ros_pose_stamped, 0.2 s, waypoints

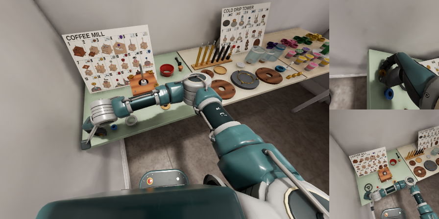R 331 281 15, -1 0 -100, 26 97 0, 16, tips 15 31 124, 24 63 125, 6 62 125, -10 40 61, -21 40 55. Base. Camera 123 -5 513, 54 -4 -84, -7 -100 0
pose: {position: {x: 0.3309, y: 0.2814, z: 0.0147}, orientation: {x: -0.129, y: -0.992, z: 0.001, w: 0.004}}
gripper: {position: 0.0162}
thumb: {thumb_x: 0.0151, thumb_y: 0.0314, thumb_z: 0.1243}
index: {index_x: 0.0236, index_y: 0.0627, index_z: 0.1253}
middle: {middle_x: 0.0056, middle_y: 0.0624, middle_z: 0.1249}
ring: {ring_x: -0.0097, ring_y: 0.0400, ring_z: 0.0609}
little: {little_x: -0.0206, little_y: 0.0395, little_z: 0.0550}
base: {forward: 0.0000, left: 0.0000, turn_left: 0.000}

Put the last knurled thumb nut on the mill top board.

pose: {position: {x: 0.3327, y: 0.2788, z: 0.0280}, orientation: {x: -0.133, y: -0.991, z: 0.001, w: 0.003}}
gripper: {position: 0.0023}
thumb: {thumb_x: 0.0170, thumb_y: 0.0476, thumb_z: 0.1191}
index: {index_x: 0.0224, index_y: 0.0540, index_z: 0.1225}
middle: {middle_x: 0.0055, middle_y: 0.0549, middle_z: 0.1221}
ring: {ring_x: -0.0096, ring_y: 0.0409, ring_z: 0.0576}
little: {little_x: -0.0209, little_y: 0.0401, little_z: 0.0527}
base: {forward: 0.0000, left: 0.0001, turn_left: -0.001}
